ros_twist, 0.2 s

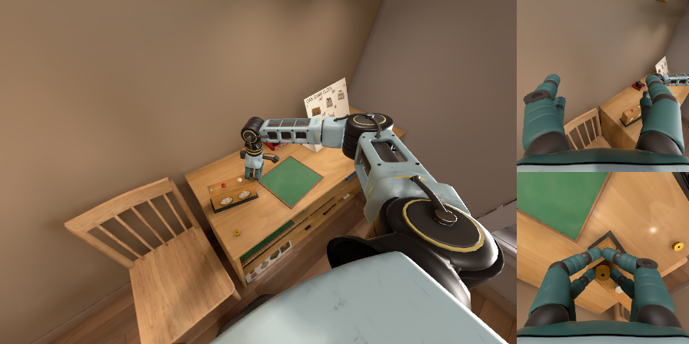R 511 -285 130, 0 0 -100, -68 73 0, 0, tips 18 -9 128, 19 6 127, -19 17 131, -19 -17 131. L 435 197 561, 79 -60 -14, -61 -79 -1, 112, tips 19 66 131, 19 -66 131, -19 -66 131, -19 66 131. Base. Head -33 48. Camera 119 -43 674, 55 -37 -75, -55 -83 0

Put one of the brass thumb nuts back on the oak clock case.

right_twist: {linear: {x: -0.011, y: 0.039, z: 0.000}, angular: {x: 0.02, y: 0.02, z: -2.21}}
right_gripper: {position: 0.000}
right_thumb: {thumb_x: 0.000, thumb_y: 0.000, thumb_z: 0.000}
right_index: {index_x: 0.000, index_y: 0.000, index_z: 0.000}
right_middle: {middle_x: 0.000, middle_y: 0.000, middle_z: 0.000}
right_ring: {ring_x: 0.000, ring_y: 0.000, ring_z: 0.000}
left_twist: {linear: {x: 0.000, y: 0.000, z: 0.000}, angular: {x: 0.00, y: 0.00, z: 0.00}}
left_gripper: {position: 0.112}
left_thumb: {thumb_x: 0.000, thumb_y: 0.000, thumb_z: 0.000}
left_index: {index_x: 0.000, index_y: 0.000, index_z: 0.000}
left_middle: {middle_x: 0.000, middle_y: 0.000, middle_z: 0.000}
left_ring: {ring_x: 0.000, ring_y: 0.000, ring_z: 0.000}
cmd_vel: {linear: {x: 0.000, y: 0.000}, angular: {z: 0.00}}
head: {pan: 0.00, tilt: 0.00}
